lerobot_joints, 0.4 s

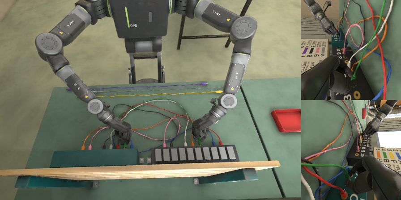R joints 92 31 -124 78 19 3 19, 633 -106 68, 72 2 -69, -1 100 2, 2, tips 16 35 124, 16 58 126, 7 45 62, -11 43 55, -22 42 51. L joints 92 43 -128 69 11 23 20, 638 256 68, 72 -3 -70, 3 100 -2, 1, tips 15 -36 124, 16 -59 126, 7 -45 62, -10 -43 56, -22 -42 51. Torso joints 325. Base. Camera 832 32 809, -50 -1 -87, 4 100 -3
{"right_j1.pos": 91.6, "right_j2.pos": 31.0, "right_j3.pos": -124.4, "right_j4.pos": 77.7, "right_j5.pos": 18.9, "right_j6.pos": 2.9, "right_j7.pos": 19.0, "right_grip.pos": 2, "right_thumb_x.pos": 16.1, "right_thumb_y.pos": 35.0, "right_thumb_z.pos": 124.4, "right_index_x.pos": 16.3, "right_index_y.pos": 58.4, "right_index_z.pos": 125.6, "right_middle_x.pos": 6.6, "right_middle_y.pos": 44.9, "right_middle_z.pos": 62.1, "right_ring_x.pos": -10.6, "right_ring_y.pos": 43.2, "right_ring_z.pos": 55.5, "right_little_x.pos": -22.1, "right_little_y.pos": 42.1, "right_little_z.pos": 50.8, "left_j1.pos": 92.4, "left_j2.pos": 43.4, "left_j3.pos": -128.2, "left_j4.pos": 69.1, "left_j5.pos": 11.3, "left_j6.pos": 23.4, "left_j7.pos": 20.2, "left_grip.pos": 1, "left_thumb_x.pos": 15.0, "left_thumb_y.pos": -35.9, "left_thumb_z.pos": 124.1, "left_index_x.pos": 15.6, "left_index_y.pos": -59.3, "left_index_z.pos": 125.5, "left_middle_x.pos": 6.6, "left_middle_y.pos": -44.7, "left_middle_z.pos": 62.1, "left_ring_x.pos": -10.0, "left_ring_y.pos": -43.3, "left_ring_z.pos": 55.7, "left_little_x.pos": -21.8, "left_little_y.pos": -41.8, "left_little_z.pos": 50.7, "t1.pos": 324.6, "forward.pos": 0.0, "left.pos": 0.0, "turn_left.pos": 0.0}

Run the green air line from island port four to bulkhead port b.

{"right_j1.pos": 91.3, "right_j2.pos": 30.1, "right_j3.pos": -124.9, "right_j4.pos": 76.3, "right_j5.pos": 19.0, "right_j6.pos": 3.3, "right_j7.pos": 19.1, "right_grip.pos": 0, "right_thumb_x.pos": 17.6, "right_thumb_y.pos": 46.0, "right_thumb_z.pos": 120.8, "right_index_x.pos": 17.2, "right_index_y.pos": 47.4, "right_index_z.pos": 121.6, "right_middle_x.pos": 6.6, "right_middle_y.pos": 44.9, "right_middle_z.pos": 61.9, "right_ring_x.pos": -10.8, "right_ring_y.pos": 43.5, "right_ring_z.pos": 55.1, "right_little_x.pos": -21.7, "right_little_y.pos": 42.0, "right_little_z.pos": 50.8, "left_j1.pos": 91.2, "left_j2.pos": 42.9, "left_j3.pos": -127.5, "left_j4.pos": 67.5, "left_j5.pos": 11.5, "left_j6.pos": 24.1, "left_j7.pos": 19.7, "left_grip.pos": 0, "left_thumb_x.pos": 16.8, "left_thumb_y.pos": -46.1, "left_thumb_z.pos": 121.0, "left_index_x.pos": 16.7, "left_index_y.pos": -49.0, "left_index_z.pos": 122.3, "left_middle_x.pos": 6.5, "left_middle_y.pos": -44.8, "left_middle_z.pos": 62.1, "left_ring_x.pos": -10.2, "left_ring_y.pos": -43.6, "left_ring_z.pos": 55.6, "left_little_x.pos": -21.4, "left_little_y.pos": -41.8, "left_little_z.pos": 50.7, "t1.pos": 324.6, "forward.pos": 0.1, "left.pos": 0.0, "turn_left.pos": 0.0}
